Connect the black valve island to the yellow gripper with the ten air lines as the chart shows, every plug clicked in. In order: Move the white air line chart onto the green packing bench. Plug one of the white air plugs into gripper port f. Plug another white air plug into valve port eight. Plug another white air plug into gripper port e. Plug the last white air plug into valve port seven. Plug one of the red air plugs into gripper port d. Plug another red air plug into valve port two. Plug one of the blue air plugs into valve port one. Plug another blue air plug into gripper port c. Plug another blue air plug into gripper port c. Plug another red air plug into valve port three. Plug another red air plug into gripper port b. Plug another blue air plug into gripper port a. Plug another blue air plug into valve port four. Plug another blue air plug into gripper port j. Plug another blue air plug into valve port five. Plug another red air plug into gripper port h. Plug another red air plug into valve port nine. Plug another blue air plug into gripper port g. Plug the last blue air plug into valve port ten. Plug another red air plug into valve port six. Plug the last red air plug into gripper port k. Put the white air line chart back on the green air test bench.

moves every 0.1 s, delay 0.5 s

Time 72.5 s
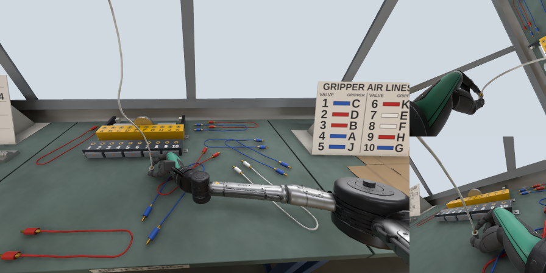C536 R452599338414550511501481598007t515531624i516563625m507543574r490541566l478540559e573568287 L448476343436534569427500432002t515465624i515440626m507456564r490457557l479458552e399505268

Rt501514495i502487495m500500497r500500497l501500497
Rt501516495i502486495m500500497
Rm500500497r500500497
Rm500500497r500500497l500500498
Rm500500497l500500498
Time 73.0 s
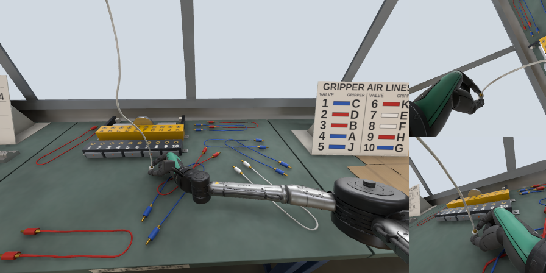C536 R452599338414550511501481598004t515533624i516559626m507543574r490541566l478540559e574568287 L448476343436534569427500432002t515465625i516440626m507456564r490457557l479458552e399505268

Rm500500497r500500497l500501498
R500499499 L500501500
R500497499t502514495m500500497r500501497l500501498 L499508499499499498500
R500494500499500499500 L499517499497497495500
R500489500m500500497r500501497l500501498 L498531499494495491500
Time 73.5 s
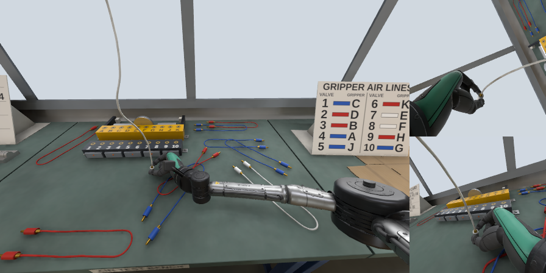C536 R452599338414550511501481598002t515534624i516559625m507544569r490540561l479540555e574568287 L448476343436534569427500432002t515465625i516440626m507456564r490457557l479458552e399505268

R501486500499500498500 L497543500492494488500
R501484500499500498500 L495552500490493485500
R500482499499500498500m500501498r500501499l500500499 L495555499489492484500t502490497
R501481499498500497500 L494557499489492484500t502489497e487522497
R501481500498500497500 L494557499489492484500t502488496i501512496m500499499r500500499e486522495
R502481500499500498500 L494557499489492483500t502486496i502514496l500500499e486524494
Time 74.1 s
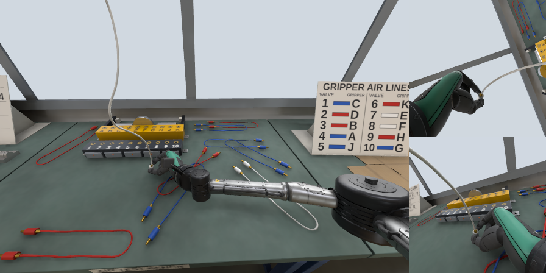C536 R452596338415551510501482598002t515535624i516559625m507544565r490541557l478541552e574565288 L447486342437545563430502428002t515465625i516440626m507456564r490457557l479458552e396510269

R503481500499500498500 L493558500489492483500t502488496i502512496e487524493
R503481499499500497500 L492557500489492484500t501491497i501510497e486523490
R504482499498500497500 L492558499489492484500i501510497
R507482499498499496500e505477502 L491558499489492484500m500501501l500500501
R508482498498499496500e506475501 L491557500489492483500t501490497
